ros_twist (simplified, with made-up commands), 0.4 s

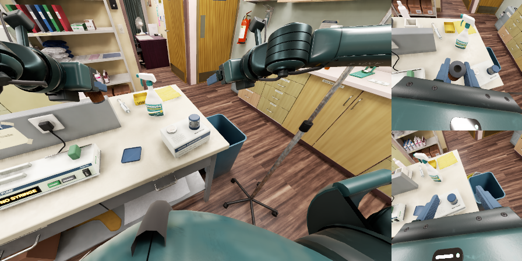R 498 -208 351, 83 13 -54, 14 -99 -1, 88. L 507 167 360, 81 -12 -58, -16 -99 -1, 31. Base. Camera 110 -20 517, 71 -18 -68, -24 -97 0

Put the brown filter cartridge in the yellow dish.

right_twist: {linear: {x: 0.000, y: 0.000, z: 0.000}, angular: {x: 0.00, y: 0.00, z: 0.00}}
right_gripper: {position: 0.088}
left_twist: {linear: {x: 0.000, y: 0.000, z: 0.000}, angular: {x: 0.00, y: 0.00, z: 0.00}}
left_gripper: {position: 0.025}
cmd_vel: {linear: {x: 0.047, y: 0.026}, angular: {z: -0.406}}
